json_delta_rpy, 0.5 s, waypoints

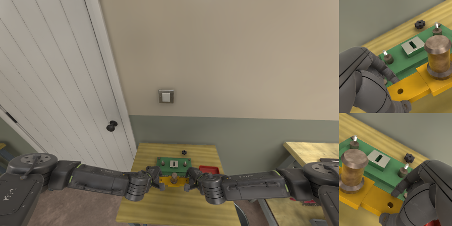R 417 -71 69, 0 31 -95, 100 0 0, 16, tips 13 19 104, 13 57 105, 6 38 53, -8 36 47, -18 35 42. L 417 56 69, 0 -31 -95, -100 0 0, 17, tips 12 -18 104, 12 -57 105, 6 -38 53, -8 -36 47, -18 -35 43. Base. Camera 142 3 672, 81 3 -59, 4 -100 0

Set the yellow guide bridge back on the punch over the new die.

{"right": {"position": {"x": 79.1, "y": -1.0, "z": 27.8}, "grip": 0.02, "thumb": {"thumb_x": 2.7, "thumb_y": 22.6, "thumb_z": -6.9}, "index": {"index_x": 3.6, "index_y": -21.9, "index_z": -7.9}, "middle": {"middle_x": 0.0, "middle_y": 0.0, "middle_z": -0.1}, "ring": {"ring_x": -0.1, "ring_y": -0.7, "ring_z": 0.7}, "little": {"little_x": 0.3, "little_y": 0.0, "little_z": -0.1}}, "left": {"position": {"x": 80.3, "y": 0.0, "z": 27.8}, "rotation": {"roll": 0.0, "pitch": 0.0, "yaw": -0.1}, "grip": 0.02, "thumb": {"thumb_x": 2.0, "thumb_y": -23.9, "thumb_z": -7.8}, "index": {"index_x": 4.0, "index_y": 22.6, "index_z": -8.7}, "middle": {"middle_x": 0.0, "middle_y": 0.0, "middle_z": -0.1}, "ring": {"ring_x": -0.5, "ring_y": 0.5, "ring_z": 0.3}, "little": {"little_x": 0.3, "little_y": 0.0, "little_z": 0.0}}, "base": {"forward": 0.0, "left": -0.2, "turn_left": 0.0}}
